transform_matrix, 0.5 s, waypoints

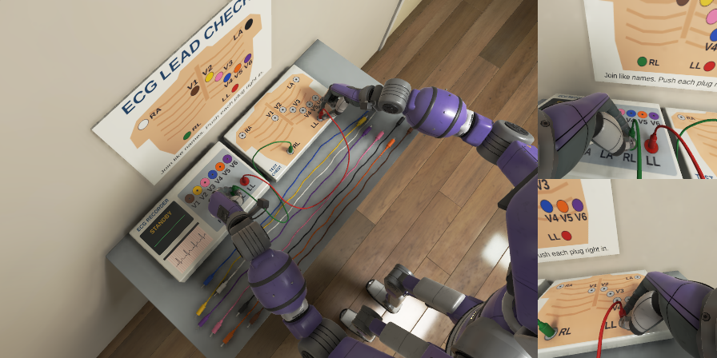R 617 -235 63, 20 56 -81, 93 -37 -3, 0, tips 14 35 124, 17 55 126, 7 45 63, -10 44 56. L 652 117 76, 23 -54 -81, -93 -37 -2, 0, tips 15 -37 124, 16 -56 125, 7 -45 63, -10 -43 56. Base. Camera 401 243 1054, 20 -21 -96, -75 -66 -1
right matrix: 0.317 0.927 0.202 0.617 0.741 -0.375 0.557 -0.235 0.592 -0.027 -0.805 0.063; gripper: 0.000; thumb: 0.014 0.035 0.124; index: 0.017 0.055 0.126; middle: 0.007 0.045 0.063; ring: -0.010 0.044 0.056
left matrix: 0.294 -0.927 0.233 0.652 -0.757 -0.375 -0.536 0.117 0.584 -0.019 -0.812 0.076; gripper: 0.000; thumb: 0.015 -0.037 0.124; index: 0.016 -0.056 0.125; middle: 0.007 -0.045 0.063; ring: -0.010 -0.043 0.056
base: 0.000 0.000 0.000

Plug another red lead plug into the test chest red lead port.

right matrix: 0.318 0.927 0.200 0.617 0.742 -0.375 0.556 -0.235 0.590 -0.029 -0.807 0.057; gripper: 0.001; thumb: 0.019 0.064 0.111; index: 0.022 0.026 0.111; middle: 0.006 0.045 0.063; ring: -0.010 0.043 0.057
left matrix: 0.296 -0.927 0.230 0.652 -0.758 -0.374 -0.534 0.117 0.581 -0.016 -0.814 0.068; thumb: 0.018 -0.063 0.112; index: 0.021 -0.031 0.112
base: -0.001 0.000 0.001
